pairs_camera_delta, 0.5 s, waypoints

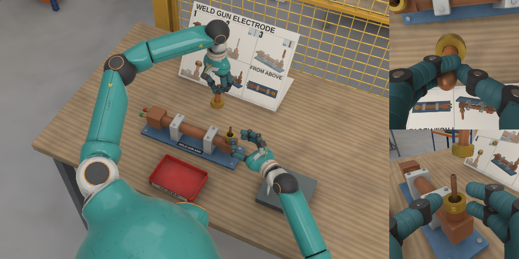R 142 30 1495, -50 -56 66, 86 -42 30, 24, tips 0 -21 146, 12 20 147, -12 20 147. L 71 -135 1532, 3 62 78, -82 -44 37, 2, tips 0 9 144, 12 -1 143, -12 -19 148. Base. Camera 1356, -3 -61 -79

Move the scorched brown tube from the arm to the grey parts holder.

R: position x=-11 y=-13 z=+14 rotation rx=+0.0 ry=+0.0 rz=+0.0 grip=-1 thumb thumb_x=+0 thumb_y=+0 thumb_z=+0 index index_x=+0 index_y=+0 index_z=+0 middle middle_x=+0 middle_y=+0 middle_z=+0 | L: position x=+0 y=+0 z=-1 grip=-2 thumb thumb_x=+0 thumb_y=-15 thumb_z=-8 index index_x=+0 index_y=-6 index_z=+3 middle middle_x=+0 middle_y=+28 middle_z=-14
